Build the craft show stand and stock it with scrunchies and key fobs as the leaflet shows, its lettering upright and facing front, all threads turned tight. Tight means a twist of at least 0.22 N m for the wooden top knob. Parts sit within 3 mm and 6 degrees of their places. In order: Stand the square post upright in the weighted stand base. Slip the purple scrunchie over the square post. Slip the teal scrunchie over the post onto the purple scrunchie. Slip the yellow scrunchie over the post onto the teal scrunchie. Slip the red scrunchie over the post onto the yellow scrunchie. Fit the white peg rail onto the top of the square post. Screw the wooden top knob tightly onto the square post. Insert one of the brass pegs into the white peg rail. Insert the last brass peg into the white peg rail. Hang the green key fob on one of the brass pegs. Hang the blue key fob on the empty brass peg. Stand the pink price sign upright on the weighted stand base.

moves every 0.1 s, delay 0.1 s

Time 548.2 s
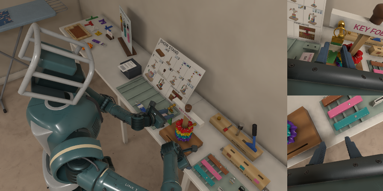C546 R553768385547587516532500405050e515694308 L533744447576535555558501419031e443749468

hold
hold
hold
hold
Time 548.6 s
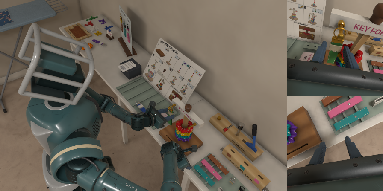C546 R553768385547587516532500405050e515694308 L533744447576535555558501419043e443749468

R499500501499493502500 L487502493
R499501502498484504500 L474505491499502501500
R498501501498477504500 L470515508496506505500
R497501502500472503500 L472526532493507509500
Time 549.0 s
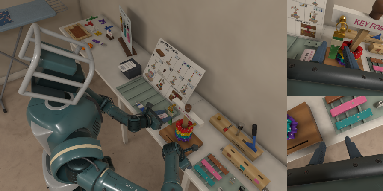C546 R553768386541589522547500412050e514692306 L525746445577537552556500417043e436751472

R497501503501470500500e496491490 L475533545488502512500
R499499503503471498500 L476535549482496514500
R499499502503478497500 L475529549478490514500
R500500501503484496500 L472521550476485514500
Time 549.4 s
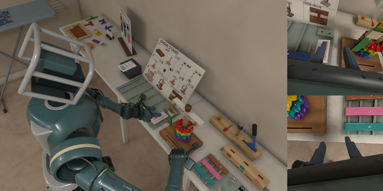C546 R552768387528588538579502439050e512689303 L514760465568561542557492418043e419749487

R499500501502491497500 L471511547475482514500
L471502544475481513500e490495510
L473492540476480512500e498497506
L476486538476479512500e506495508
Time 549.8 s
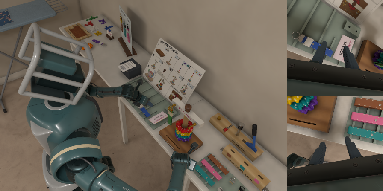C546 R551768387526586543586500448050e512690302 L502763486543586529579479443043e414747492

L480481535476479511500e510485519
L482478533476479511500e509476529
L484477532476479511500e507471532
L487481528477479511500e504471529
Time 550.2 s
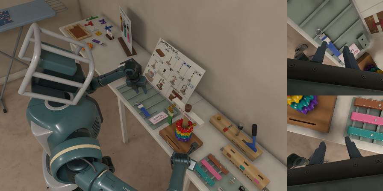C546 R551768387526586543586500448050e512690302 L493754501522597505596479480043e417738503

L489488525477477510500e498473525
L491497521478476508500e491477520
L491509516480474505500e480483515
L491520510483472502500e470488510
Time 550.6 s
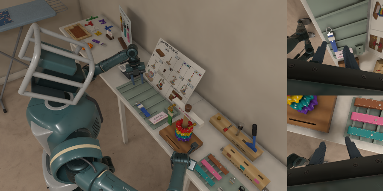C546 R551768387526586543586500448050e512690302 L488751512513596474596494526043e413728512

L491531504486470499500e460494504
L491536500489470497500e459504494
L492531498492476496500
L494523498495483497500
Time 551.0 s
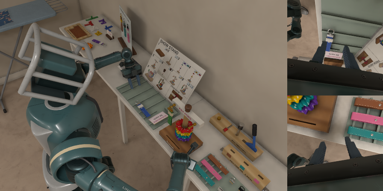C546 R551768387526586543586500448050e512689302 L484764513527590466579499562043e397729510

L497513499497491499500
hold
hold
hold
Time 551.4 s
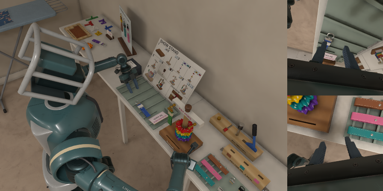C546 R551768387526586543586500448050e512689302 L483768513533588466571500570043e394731508

B497501495
B490503482
B480507464
B472510450
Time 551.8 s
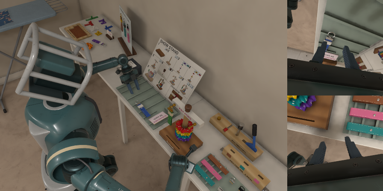C546 R547768379528587541582500443050e502689296 L485769509530588465575501566043e397731509

B468511445
B470511447
B477509458
B487505475
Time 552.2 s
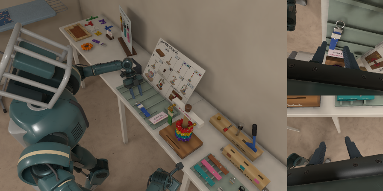C546 R529768360535586537573500431050e473689285 L489768497525588460584500554043e402731512

hold
hold
hold
R500500500
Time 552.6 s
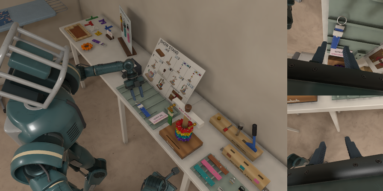C546 R528768358535586536572500430050e470689284 L490768496524588460585500553043e402731512

hold
hold
L502512499
L504523499
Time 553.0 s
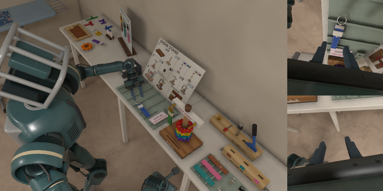C546 R528768358535586536572500430050e471689284 L490772496524588460585500552043e403731511

L505527498
L505526497
L504523495
L503518496
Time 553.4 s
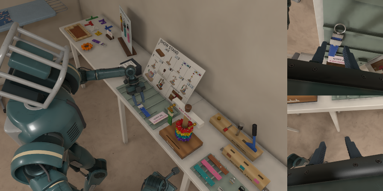C546 R528768358535586536572500430050e470689284 L492782495524588460585500552043e404735508

L502510498
hold
L500500500
L499500500500500500460
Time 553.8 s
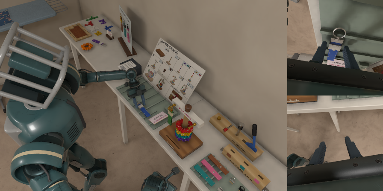C546 R528768358535586536572500430050e470689284 L492784494524588460585500552043e405736507

L500500500500500500460
L500500500500500500460
hold
hold
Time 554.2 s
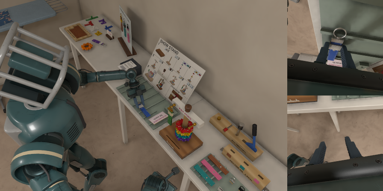C546 R528768358535586536572500430050e470689284 L492784494524588460585500552031e405736507

hold
L500486500
L499474497501501500500
L493478483507508501500
L488490468514516502500
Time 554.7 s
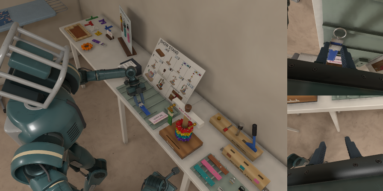C546 R528768358535586536572500430050e470689284 L492777493523589462586499551031e404733509

L492498458518522502500
L500501453519525502500
L508500452519525500500e539511484
L515496453520525498500e545512477
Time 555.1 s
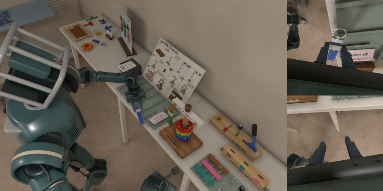C546 R528768358535587536572500430050e470690284 L490776474511598482598492518031e416735506

L522492453520525497500
L528489456520523495500
L532486457521522494500
L535483458521522493500
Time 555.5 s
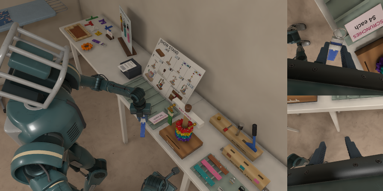C546 R528768358535587536572500430050e470689284 L502772451516598512595487473031e439737493

L538480458521521492500
L538478460521519490500
L538476461521517489500
L537474461521516489500
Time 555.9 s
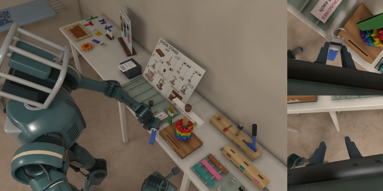C546 R528768358535587536572500430050e470690284 L517763435534588533583489445031e459730475

L537471459521515487500
L536469459521514486500
L534468459521513485500
L532469461519512485500
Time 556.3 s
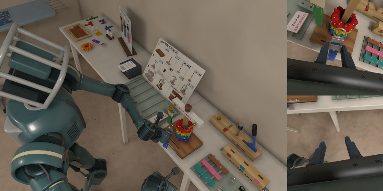C546 R528768358535587536572500430050e470690284 L533750417558565549567496426031e471719456

L529480477513508489500
L525491495507504494500
L515498503
L505501502
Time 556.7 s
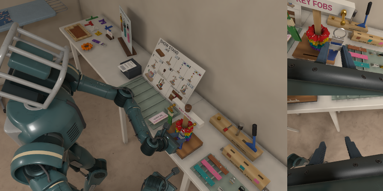C546 R528768358535587536572500430050e470690284 L545742409571547553559501419031e474713448

L500501501500500500500
hold
L501501501
L507501504500499500500
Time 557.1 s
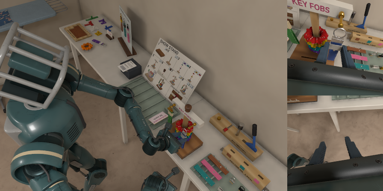C546 R528768358535586536572500430050e470690284 L545743410571547552559501419031e474713448

L514501508501498499500
L516501510
L515500511
L512500510
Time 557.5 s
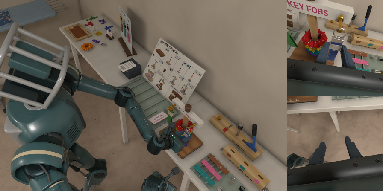C546 R528768358535586536572500430050e470690284 L551743413571545554560501420031e474712448

L510501508
hold
hold
L500500500
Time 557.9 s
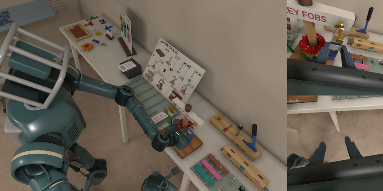C546 R528768358535586536572500430050e470690284 L555743416571545554560501420031e474712448

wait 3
L500500499
L500501499
L500502499
L500502500
